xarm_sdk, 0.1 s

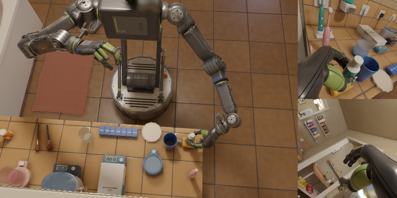R 427 -10 570, 54 70 -47, -13 62 78, 36, tips 15 21 124, 24 73 125, 6 72 125, -10 40 66, -21 39 60. L 581 338 114, -14 -80 -59, -99 16 1, 21, tips 15 -27 124, 24 -63 125, 6 -64 125, -10 -40 63, -21 -39 57. Camera 905 181 1474, -36 -5 -93, -8 100 -3
right.set_servo_cartesian([427.1, -10.2, 570.2, 121.0, 25.3, 156.8])
right.set_gripper_position(321)
right.move_thumb(14.7, 21.2, 124.4)
right.move_index(23.6, 72.6, 125.3)
right.move_middle(6.0, 72.3, 125.0)
right.move_ring(-10.0, 40.1, 66.2)
right.move_little(-21.5, 39.1, 59.6)
left.set_servo_cartesian([581.0, 337.7, 114.1, 179.1, -53.9, -98.6])
left.set_gripper_position(189)
left.move_thumb(15.1, -27.0, 123.7)
left.move_index(23.6, -63.2, 125.3)
left.move_middle(5.9, -63.5, 124.9)
left.move_ring(-9.9, -39.9, 63.1)
left.move_little(-21.2, -39.2, 56.8)

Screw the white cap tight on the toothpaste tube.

right.set_servo_cartesian([419.1, -0.9, 562.1, 122.9, 27.2, 159.9])
right.set_gripper_position(322)
right.move_thumb(15.0, 21.0, 124.3)
right.move_index(23.6, 72.7, 125.3)
right.move_middle(6.0, 71.6, 124.7)
right.move_ring(-10.0, 40.1, 66.3)
right.move_little(-21.1, 38.4, 59.6)
left.set_servo_cartesian([577.0, 341.9, 124.6, 179.1, -53.9, -98.6])
left.set_gripper_position(61)
left.move_thumb(18.1, -56.9, 112.8)
left.move_index(20.8, -45.2, 119.4)
left.move_middle(5.9, -48.6, 118.9)
left.move_ring(-9.9, -39.9, 61.0)
left.move_little(-20.2, -39.7, 55.2)
